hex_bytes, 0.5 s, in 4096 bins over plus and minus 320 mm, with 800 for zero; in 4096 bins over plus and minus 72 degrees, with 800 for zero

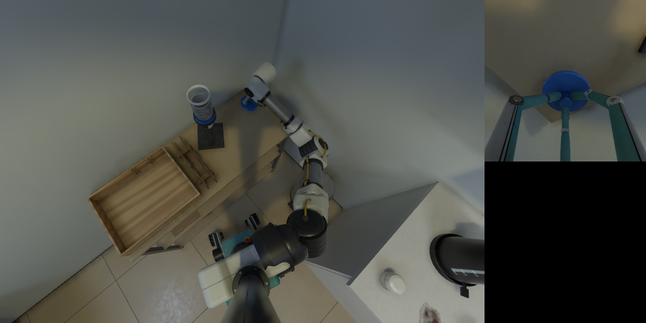R 42 908 704, -16 94 30, -93 -25 28, 19, tips 0 -15 200, 14 9 199, -14 8 198. Base. Camera 1779, 0 93 36, 100 0 0

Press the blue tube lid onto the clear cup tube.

82C96C5046929866AAFA5800800800800800800800800800800800800
